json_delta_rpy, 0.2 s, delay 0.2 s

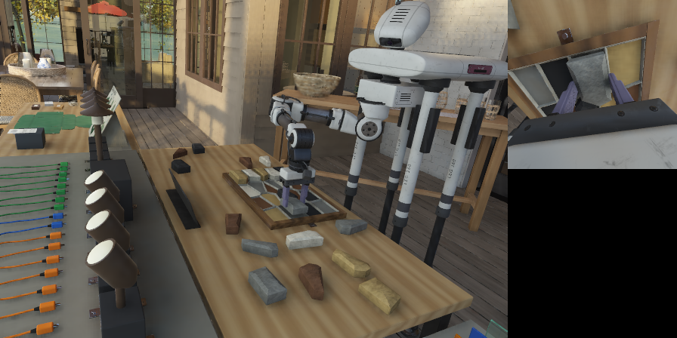R 655 155 53, 0 0 -100, 100 -1 0, 57. Base. Camera 1273 1069 564, -42 -84 -35, -90 42 8

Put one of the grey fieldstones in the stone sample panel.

{"arm": {"position": {"x": 0.4, "y": -0.9, "z": -4.7}, "grip": 0.65}}
